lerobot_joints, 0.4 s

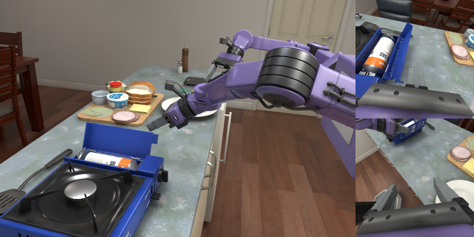R joints 133 88 57 113 100 72 -59, 497 -299 210, 38 59 -72, 86 -52 3, 94. L joints 113 12 55 89 34 61 83, 672 17 133, 82 -3 -58, -4 -100 0, 0. Torso joints 782. Camera 433 823 522, 17 -90 -39, -98 -21 5
{"right_j1.pos": 132.7, "right_j2.pos": 88.1, "right_j3.pos": 56.9, "right_j4.pos": 113.3, "right_j5.pos": 100.0, "right_j6.pos": 72.0, "right_j7.pos": -59.2, "right_grip.pos": 100, "left_j1.pos": 112.7, "left_j2.pos": 12.4, "left_j3.pos": 55.3, "left_j4.pos": 89.1, "left_j5.pos": 34.0, "left_j6.pos": 61.5, "left_j7.pos": 82.7, "left_grip.pos": 0, "t1.pos": 782.3}

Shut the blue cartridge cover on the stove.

{"right_j1.pos": 132.7, "right_j2.pos": 88.1, "right_j3.pos": 56.8, "right_j4.pos": 113.2, "right_j5.pos": 100.1, "right_j6.pos": 72.0, "right_j7.pos": -59.3, "right_grip.pos": 100, "left_j1.pos": 111.2, "left_j2.pos": 11.9, "left_j3.pos": 55.5, "left_j4.pos": 85.3, "left_j5.pos": 35.2, "left_j6.pos": 59.3, "left_j7.pos": 80.9, "left_grip.pos": 0, "t1.pos": 782.3}
